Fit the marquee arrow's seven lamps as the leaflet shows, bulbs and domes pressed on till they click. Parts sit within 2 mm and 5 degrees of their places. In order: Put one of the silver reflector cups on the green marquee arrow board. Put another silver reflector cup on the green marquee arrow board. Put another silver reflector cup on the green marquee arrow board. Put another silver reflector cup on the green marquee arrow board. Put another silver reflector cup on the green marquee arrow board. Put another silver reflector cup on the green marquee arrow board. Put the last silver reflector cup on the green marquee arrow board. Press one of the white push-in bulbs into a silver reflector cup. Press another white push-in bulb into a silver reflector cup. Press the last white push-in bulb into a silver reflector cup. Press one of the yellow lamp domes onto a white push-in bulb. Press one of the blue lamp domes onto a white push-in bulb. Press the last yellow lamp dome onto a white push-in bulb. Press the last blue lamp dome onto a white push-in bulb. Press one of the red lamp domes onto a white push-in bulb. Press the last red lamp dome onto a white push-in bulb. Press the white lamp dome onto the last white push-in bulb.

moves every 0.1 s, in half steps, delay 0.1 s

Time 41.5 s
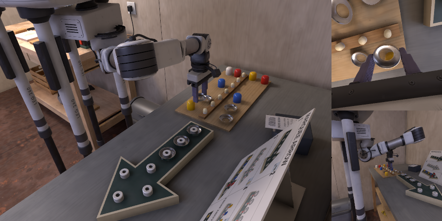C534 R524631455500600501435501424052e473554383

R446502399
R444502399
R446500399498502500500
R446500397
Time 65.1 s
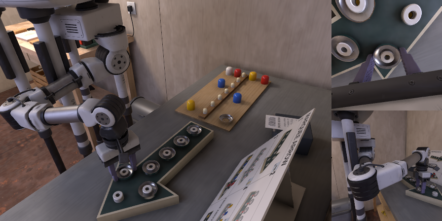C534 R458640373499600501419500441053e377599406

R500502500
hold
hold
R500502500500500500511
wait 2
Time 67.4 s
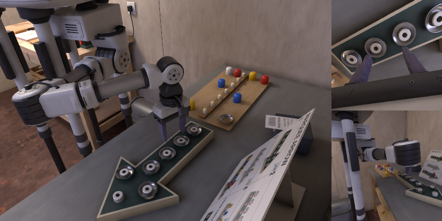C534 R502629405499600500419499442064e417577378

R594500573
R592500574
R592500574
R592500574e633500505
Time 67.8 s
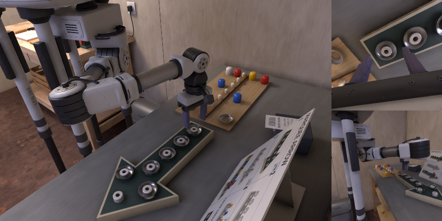C534 R524629422499600500419499442064e444574374

R594500573
R594502573500500498500
R589508570
R580518564
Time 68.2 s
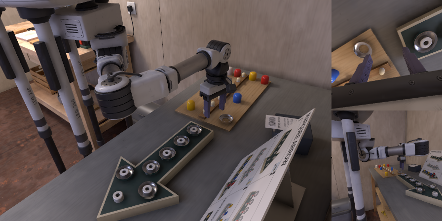C534 R541630434499600500419499442064e471574378

R561530549
R542540532
R520548515
R507550505
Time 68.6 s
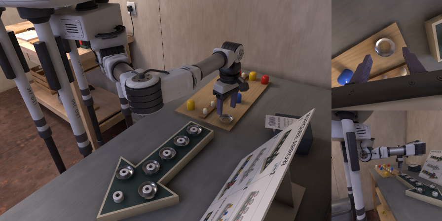C534 R550637441499600500419499442064e482577382

R502540502
R500520500
hold
hold
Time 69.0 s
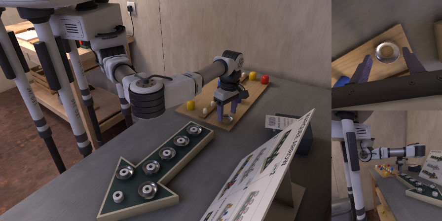C534 R550643442500600500419500442064e483580382

hold
R500512500
R498522502
R498526502
R500520500
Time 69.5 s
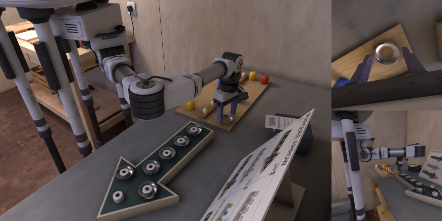C534 R550645442500600500419500442064e483581382

hold
R500504500
hold
hold
R500500500500500500460
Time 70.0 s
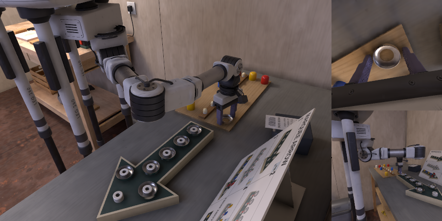C534 R550647442500600500419500442064e483582382

R500500500500500500460
R500500500500500500460
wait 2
R500500500500500500460
R500500500500500500490
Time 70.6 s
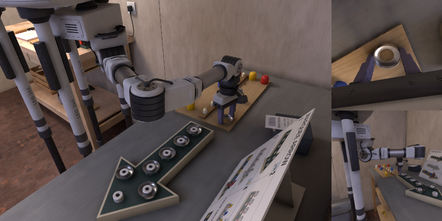C534 R550647442500600500419500442052e483582382

R500500500500500500490
R500490500500500500490
R500470500
R498452498
R495442495
R484446486
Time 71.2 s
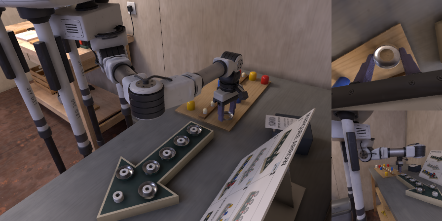C534 R550641441500600500419500442052e482578382

R468456467500502500500
R449468446e431492474
R431480431500504500500
R421488422500504502500
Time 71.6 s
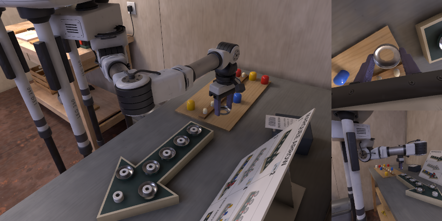C534 R542632434500600500418500442052e468575377

R417496417500506502500
R419498417
R419500417500504500500
R419500417500504500500
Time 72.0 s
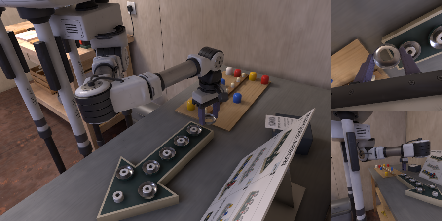C534 R523631416500600500416500445052e443575374

R419502417500506502500
R419502417500506502500
R419500417
R417500417500504502500
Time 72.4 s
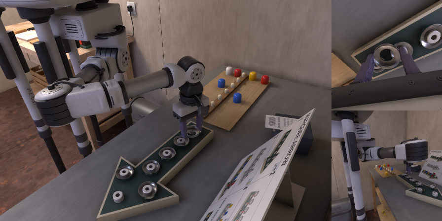C534 R508632401500600501414500448052e419577377

R417500417500504502500e400512534
R419500417500506500500e407512539
R419500417e415508542
R419500417498504502500e423508541
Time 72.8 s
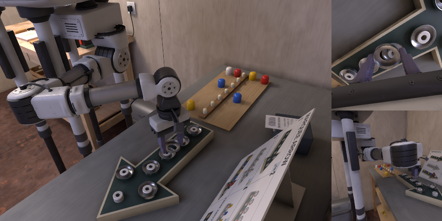C534 R491632385500600501413501451052e399579386

R419498417498504502500e433504541
R419500417500506502500
R417502415500506500500
R421502420
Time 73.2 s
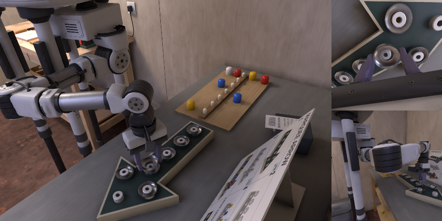C534 R474631369499600501411500454052e387580394

R426504424498504500500
R439508436
R453510451500504502500
R470508469
